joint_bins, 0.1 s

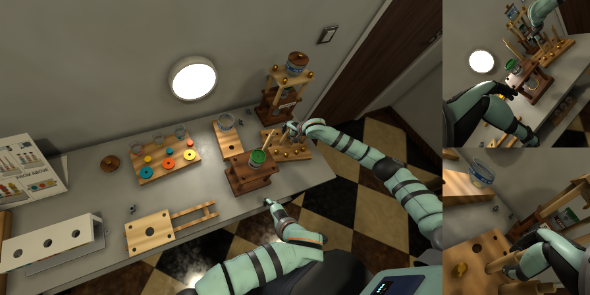R joints 48 48 -38 70 58 -69 59, 631 -359 121, 0 -1 -100, 97 -24 0, 24, tips 13 20 104, 20 56 106, 6 56 105. L joints 83 46 -71 135 84 -105 119, 375 30 273, 0 0 -100, -94 34 0, 77, tips 13 6 105, 20 -84 105, 5 -85 105. Torso joints 287. Base. Camera 390 287 965, 37 -34 -87, -58 -81 7

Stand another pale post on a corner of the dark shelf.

128 128 128 128 128 128 128 54 128 128 128 128 129 128 128 128 128 128 128 128 128 128 128 128 244 128 128 128 128 128 128 128 128 128 128 128 128 128
